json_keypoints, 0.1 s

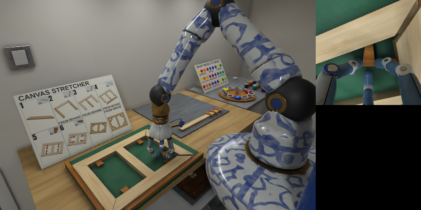R 403 130 832, 0 0 -100, -68 73 0, 21, tips 0 -20 147, 18 11 147, -13 7 145. Base. Camera -52 533 1325, 69 -59 -42, -66 -75 -2
{"arm": {"points": [402.6, 130.4, 952.3, 416.8, 115.5, 832.4, 388.9, 145.3, 832.3], "thumb": [0.0, -19.9, 147.1], "index": [17.6, 11.0, 147.1], "middle": [-12.7, 7.1, 145.0]}, "base": [0.0, 0.0, 0.000]}

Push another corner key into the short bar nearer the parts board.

{"arm": {"points": [403.2, 128.5, 953.1, 412.5, 119.0, 833.1, 394.5, 138.0, 833.1], "thumb": [0.0, -15.3, 145.4], "index": [13.0, 4.9, 144.4], "middle": [-12.5, 6.9, 144.9]}, "base": [0.1, 0.0, 0.000]}
